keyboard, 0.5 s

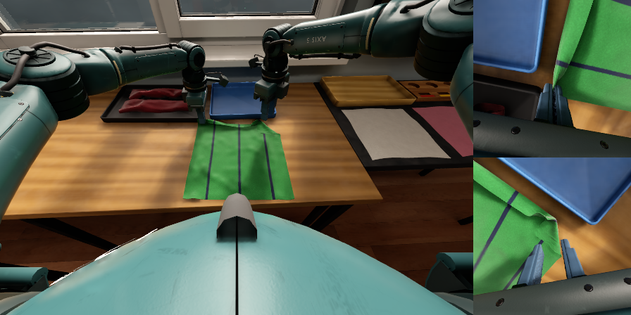R 102 364 472, 1 100 0, 65 0 76, 28. L -122 405 494, 0 100 -1, 1 -1 -100, 2. Base. Head 0 52. Camera 434, 0 78 62, 100 0 0

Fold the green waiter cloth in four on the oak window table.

R> a8 s4 e17 L> x1
